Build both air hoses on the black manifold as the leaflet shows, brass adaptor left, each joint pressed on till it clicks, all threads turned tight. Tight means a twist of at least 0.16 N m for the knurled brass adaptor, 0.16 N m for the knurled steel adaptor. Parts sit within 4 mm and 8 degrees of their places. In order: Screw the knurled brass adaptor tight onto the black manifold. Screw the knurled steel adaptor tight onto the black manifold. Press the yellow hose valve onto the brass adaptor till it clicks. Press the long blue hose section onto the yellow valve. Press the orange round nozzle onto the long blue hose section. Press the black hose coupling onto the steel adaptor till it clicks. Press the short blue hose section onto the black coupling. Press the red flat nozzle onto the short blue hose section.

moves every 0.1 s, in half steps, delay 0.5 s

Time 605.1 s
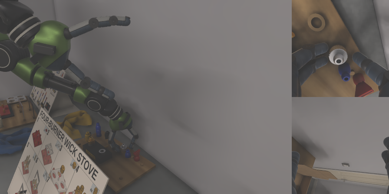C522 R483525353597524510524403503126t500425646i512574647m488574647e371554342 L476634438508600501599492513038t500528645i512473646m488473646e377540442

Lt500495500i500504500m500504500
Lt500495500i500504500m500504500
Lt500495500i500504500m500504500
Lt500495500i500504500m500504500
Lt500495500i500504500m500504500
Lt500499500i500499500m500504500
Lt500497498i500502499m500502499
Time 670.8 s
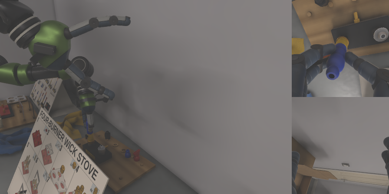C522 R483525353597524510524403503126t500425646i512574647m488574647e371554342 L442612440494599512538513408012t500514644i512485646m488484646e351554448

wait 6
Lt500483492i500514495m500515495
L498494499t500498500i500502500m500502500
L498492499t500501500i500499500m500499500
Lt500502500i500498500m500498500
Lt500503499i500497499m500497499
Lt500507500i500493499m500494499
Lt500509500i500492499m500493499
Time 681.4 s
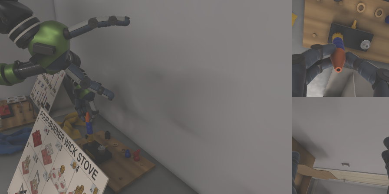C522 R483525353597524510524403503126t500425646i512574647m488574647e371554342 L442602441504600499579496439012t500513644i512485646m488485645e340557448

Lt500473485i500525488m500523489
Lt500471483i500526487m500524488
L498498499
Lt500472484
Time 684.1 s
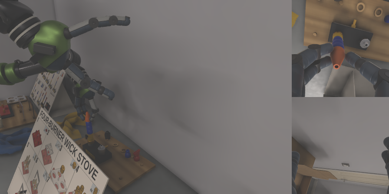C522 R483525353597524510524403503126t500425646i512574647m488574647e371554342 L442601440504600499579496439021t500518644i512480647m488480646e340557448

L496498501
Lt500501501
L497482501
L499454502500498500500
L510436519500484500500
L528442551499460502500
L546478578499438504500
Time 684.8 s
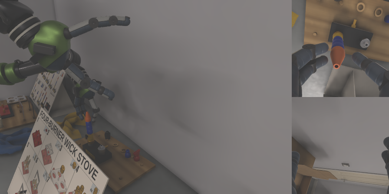C522 R483525353597524510524403503126t500425646i512574647m488574647e371554342 L442601440504600499579497439037t500527645i512473646m488473647e340557448

L557532595500424506500
L558584593500426506500
L548620584501434504500
L536636564501448503500
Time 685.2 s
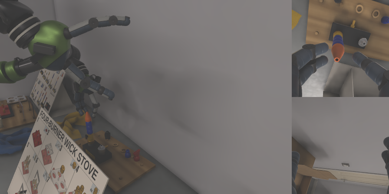C522 R483525353597524510524403503126t500425646i512574647m488574647e371554342 L442596441504600499580496440037t500528646i512474646m488473647e341557448

L522630544502464501500
L510606525503478499500
L502568511
hold
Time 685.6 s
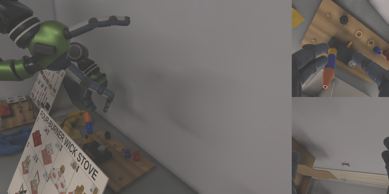C522 R483525353597524510524403503126t500425646i512574647m488574647e371554342 L451600455500600499597500475037t500528646i512474646m488473647e348555450

hold
hold
hold
hold
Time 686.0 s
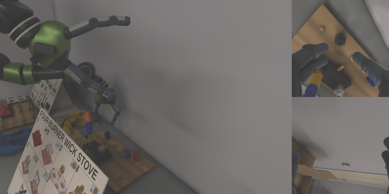C522 R483525353597524510524403503126t500425646i512574647m488574647e371554342 L455617462499600499600501494037t500528646i512474646m488473647e352554452

L497520501
L499538502500502500500
L499552502
L500552500
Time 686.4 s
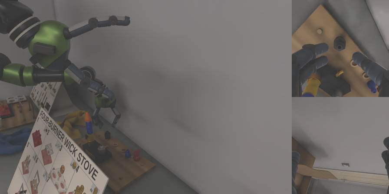C522 R483525353597524510524403503126t500425646i512574647m488574647e371554342 L455621462500600500600500496037t500528646i512474646m488473647e353553452

L498546499
L498538499
hold
L497512501
hold
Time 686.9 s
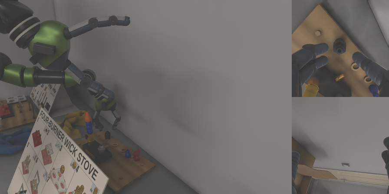C522 R483525353597524510524403503126t500425646i512574647m488574647e371554342 L455626462499600500600501495037t500528646i512474646m488473647e354553452

hold
hold
hold
hold
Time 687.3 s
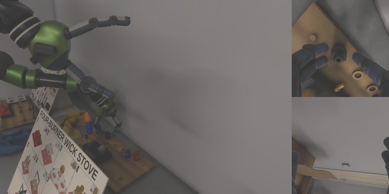C522 R483525353597524510524403503126t500425646i512574647m488574647e371554342 L455632462499600500600501495037t500528646i512474646m488473647e355552452

hold
L498496499
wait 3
Lt500495500i500504500m500505500
Lt500494500i500505500
Lt500494500m500506500
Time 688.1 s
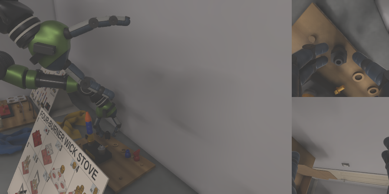C522 R483525353597524510524403503126t500425646i512574647m488574647e371554342 L455633463500600500600500495037t500528646i512474646m488473647e356552452

Lt500494500i500505500m500506500
Lt500494500i500505500m500506500
Lt500494500i500505500m500506500
Lt500497500i500505500m500503500
Lt500498499i500501500m500502499
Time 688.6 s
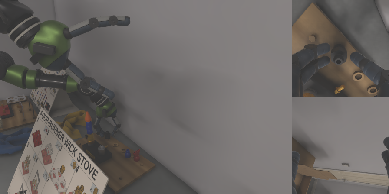C522 R483525353597524510524403503126t500425646i512574647m488574647e371554342 L455633463500600500600500495029t500523646i512477646m488477647e355552452

Lt500486494i500509497m500511496
Lt500474486i500518492m500520491
L498494499t500467480i500525488m500527487
L498468499t500469482
L496434499t500471484i500526488
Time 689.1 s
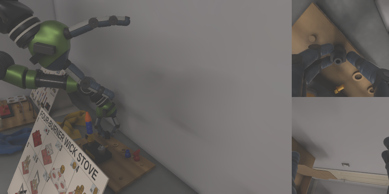C522 R483525353597524510524403503126t500425646i512574647m488574647e371554342 L456633463500600500600500495020t500518646i512481647m488482647e355552452

L496394492500504500500
L496366482500512500500i500527487
L497350461502524501500
L499350438503538503500
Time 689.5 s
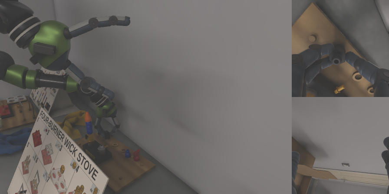C522 R483525353597524510524403503126t500425646i512574647m488574647e371554342 L456633463500600500600500495016t500515644i512482647m488482647e355552452

L499364410502556505500
L500386387504570508500
L499430368504584508500
L500478360503590510500
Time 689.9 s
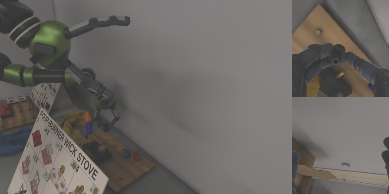C522 R483525353597524510524403503126t500425646i512574647m488574647e371554342 L455623462500600500600500494015t500514644i512482647m488483647e352554452

L499540374501582509500
L499588397500566506500t500472485m500527487
L497610433499544504500
L497608461499526502500
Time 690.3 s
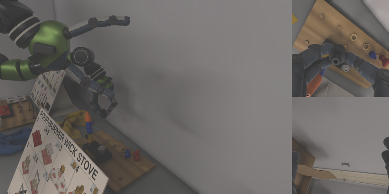C522 R483525353597524510524403503126t500425646i512574647m488574647e371554342 L455601453499600502597501474015t500514644i512482646m488483646e353553450

L496576482
L496544492
hold
hold
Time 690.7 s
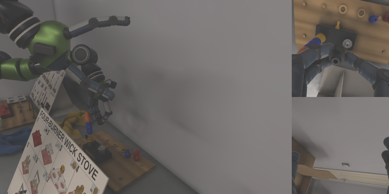C522 R483525353597524510524403503126t500425646i512574647m488574647e371554342 L456600431496600505574507433015t500514644i512482646m488483646e359551445

hold
Lt500473486i500528486
L497500501
L500508500500506500500
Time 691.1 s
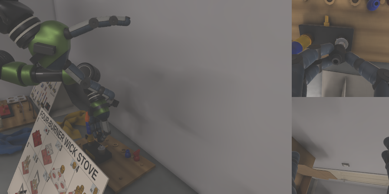C522 R483525353597524510524403503126t500425646i512574647m488574647e371554342 L456613426495600506566508425015t500514644i512482646m488483646e361550444

L501516498501512503500
L501520496
L501520498
L501518498
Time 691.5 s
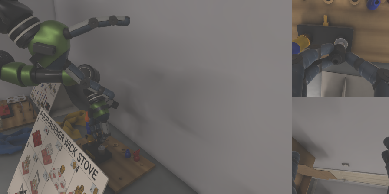C522 R483525353597524510524403503126t500425646i512574647m488574647e371554342 L456615426495600506565507425015t500514644i512482646m488483646e361550444

L498520499
L497520501
L496522501
L496526501
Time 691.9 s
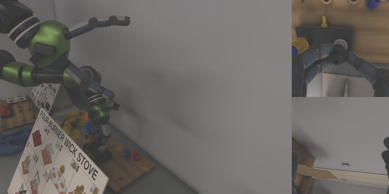C522 R483525353597524510524403503126t500425646i512574647m488574647e371554342 L456617426495600506562508422015t500515644i512482646m488483646e362549444

L496532501
L496534501
L494536500t500470483i500525489m500525489
hold
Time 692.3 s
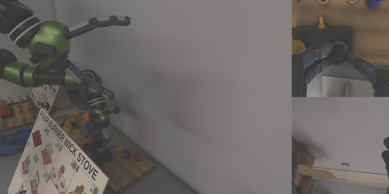C522 R483525353597524510524403503126t500425646i512574647m488574647e371554342 L456620426494600507561509421015t500515644i512482646m488483646e363549444

L495530502
L495520502
L495510502
L495500502
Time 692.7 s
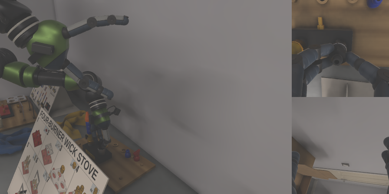C522 R482525353597524510523403503126t500425646i512574647m488574647e371554342 L456621426495600507561508421015t500514644i512482646m488483646e364548443

L497492503
L497492503500500500500
hold
hold
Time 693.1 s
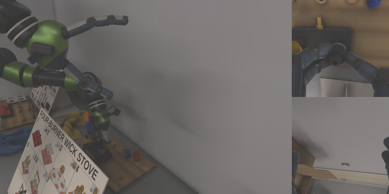C522 R482525353597524510523403503126t500425646i512574647m488574647e371554342 L456622425495600507561508422015t500513643i512480646m488482646e364548443

hold
L497494501
hold
L497498501
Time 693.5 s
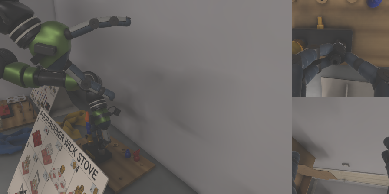C522 R483525353597524510524403503126t500425646i512574647m488574647e371554342 L456621425494600507561509421015t500513643i512481646m488482646e364549443

hold
hold
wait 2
L497498501
hold
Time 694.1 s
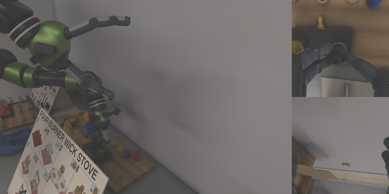C522 R483525353597524510524403503126t500425646i512574647m488574647e371554342 L456621425495600507561509421015t500514643i512481646m488483646e363549443

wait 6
Lt500483492i500515495m500515495
L497494501t500498500i500502500m500502500
Lt500501500i500499500m500499500
L497494501t500502500i500498500m500498500
Lt500503499i500497499m500497499
Lt500506500i500495500m500495500
Lt500508501i500495500m500494500
Li500498500m500496500
Lm500498500
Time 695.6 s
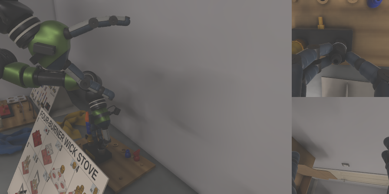C522 R483525353597524510524403503126t500425646i512574647m488574647e371554342 L456621426494600507561509421019t500516644i512479647m488481647e363549443

Lt500502501
hold
hold
hold
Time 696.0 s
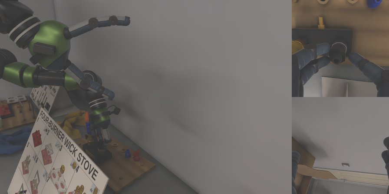C522 R483525353597524510524403503126t500425646i512574647m488574647e371554342 L456620426495600507561509421031t500523644i512475646m488476647e363549443

hold
L497486501498508499500
L500466500497526497500
L503452499498554495500
L507454498496588494500
L511464500496618494500
L515474499496636494500
L515480499498644495500
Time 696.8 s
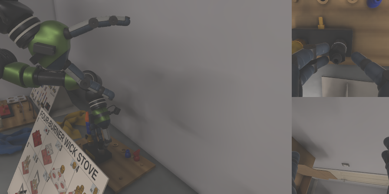C522 R483525353597524510524403503126t500425646i512574647m488574647e371554342 L456620426495600507561509421034t500526646i512475646m488475647e363549443

L516482497500646494500
L513484498502648494500
L511486498506648494500
L511488498509648493500
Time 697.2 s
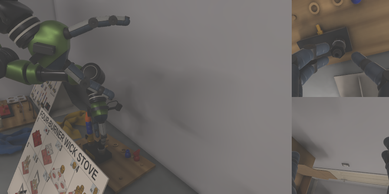C522 R483525353597524510524403503126t500425646i512574647m488574647e371554342 L457614425500600507528507404034t500526646i512475646m488475647e366547444

L511488500513646492500
L513490500515646493500
L515492501518646492500
L515494501520646492500
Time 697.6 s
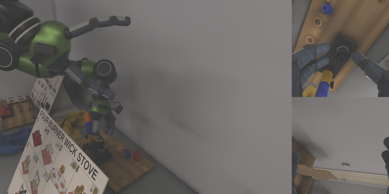C522 R483525353597524510524403503126t500425646i512574647m488574647e371554342 L460612426507600505463507407034t500526646i512475646m488475647e379539444

L516494502524646494500
L516496502525646496500
L521496501526646503500
L521498501527646508500
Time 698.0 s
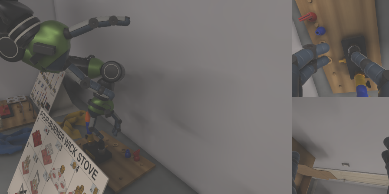C522 R483525353597524510524403503126t500425646i512574647m488574647e371554342 L463611425515599502409514461034t500526646i512475646m488475647e387530440

L523500500525648513500
L523504500522648515500
L523510500520648516500
L523518500515644516500
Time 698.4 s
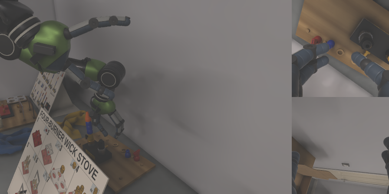C522 R483525353597524510524403503126t500425646i512574647m488574647e371554342 L466610426520598498413518545034t500526646i512475646m488475647e388528434

L522532499511634517500
L519538501508610513500
L513528500504572508500
L506516500
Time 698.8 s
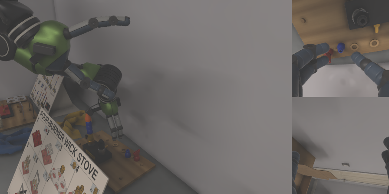C522 R483525353597524510524403503126t500425646i512574647m488574647e371554342 L470610425513599498469506595034t500526646i512475646m488475647e388528430

hold
hold
hold
hold
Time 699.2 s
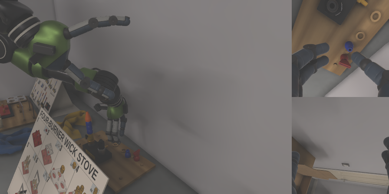C522 R483525353597524510524403503126t500425646i512574647m488574647e371554342 L473614425501600500539500592034t500526646i512475646m488475647e386530430

hold
hold
hold
L495496502
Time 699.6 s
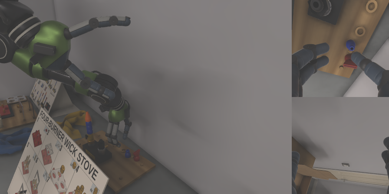C522 R483525353597524510524403503126t500425646i512574647m488574647e371554342 L474617425500600500553500585034t500526646i512475646m488475647e386530430

hold
hold
hold
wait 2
L494498504 B501499499
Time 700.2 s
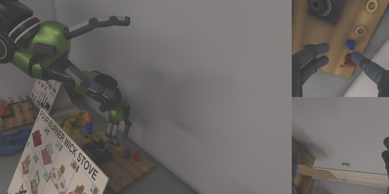C522 R483525353597524510524403503126t500425646i512574647m488574647e371554342 L474617425500600500553500585034t500526646i512475646m488475647e386530430

L489498507 B503499498
L483498511 B505498497
L480500514500498500500 B507498497
L474500518 B508497496
L469498521 B509496494
L464498525500496500500 B510495493
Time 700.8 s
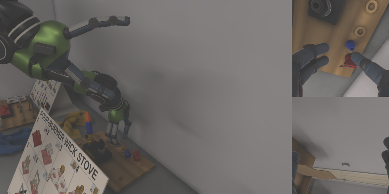C522 R483525353597524510524403503126t500425646i512574647m488574647e371554342 L474616425500600500553500585034t500526646i512475646m488475647e385531430

L459498528 B512495493
L456498531500496500500 B513495493
L453500533500496500500 B514494492
L450500536500494500500 B515494491
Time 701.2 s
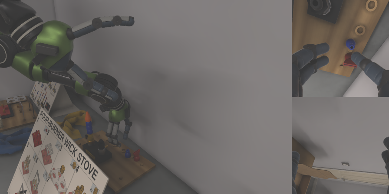C522 R485525351597524509524403503126t500425646i512574647m488574647e373554341 L475616425500600500554500584034t500526646i512475646m488475647e385534431

L448498536 B515493491
L446498538499494502500 B515493491
L445498537 B516493491
L443498537500494500500 B516494490
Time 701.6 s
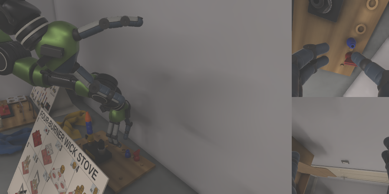C522 R489525346597524507524403502126t500425646i512574647m488574647e377554339 L475616424500600500554500584034t500526646i512475646m488475647e384541431

L445500538 B516494491
L447500539500496500500 B515494491
L448498537500496500500 B515494491
L449498536500496500500 B514494491
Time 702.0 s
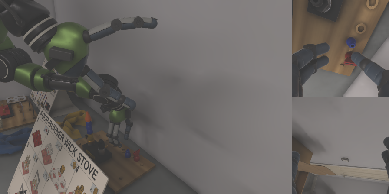C522 R495525340597524504524403501126t500425646i512574647m488574647e383554335 L476617424500600500554500584034t500526646i512475646m488475647e383547431

L452498533500494500500 B514494492
L455498530 B512494493
L460500527 B511495494
L463500526502496500500 B510496494
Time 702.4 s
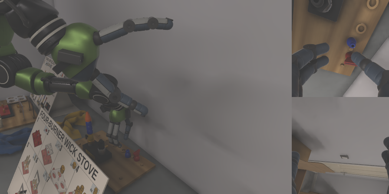C522 R500525334597524502524403501126t500425646i512574647m488574647e388554332 L475616424500600499554500584034t500526646i512475646m488475647e382552432

L468498523 B509497495
L473500520 B507497496
L477498517500498500500 B505498497
L481498512 B503498498
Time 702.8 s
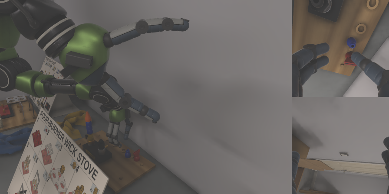C522 R505525328597524499524403500126t500425646i512574647m488574647e393554329 L475616424500600499554500584034t500526646i512475646m488475647e382555432

B502499499
hold
hold
L498500502
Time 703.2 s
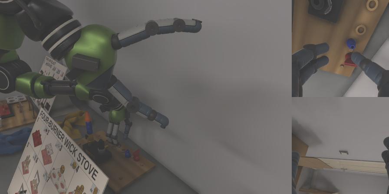C522 R508525324597524498524403500126t500425646i512574647m488574647e396554327 L475616425500600500554500584034t500526646i512475646m488475647e381556431

hold
hold
hold
L515508514
